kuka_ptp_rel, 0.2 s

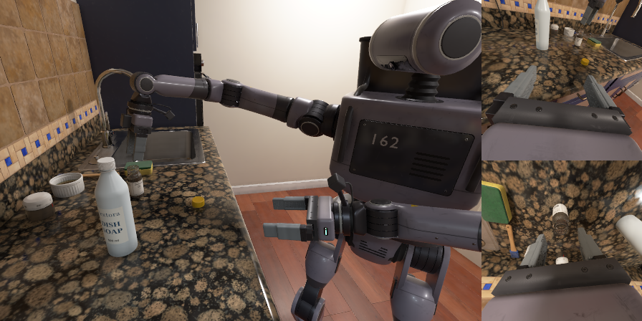R joints -31 102 35 61 98 -83 -2, 409 -681 143, 24 -8 -97, 35 94 1, 61. L joints 86 6 -106 99 -14 -19 -78, 400 -212 103, 26 -94 -21, -96 -26 -1, 94. Torso joints 380. Camera 825 -37 425, -78 -49 -39, -54 84 3

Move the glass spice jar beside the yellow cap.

R: PTP_REL {A1 -1.05, A2 -0.10, A3 -0.26, A4 -0.09, A5 0.47, A6 1.20, A7 -0.15}
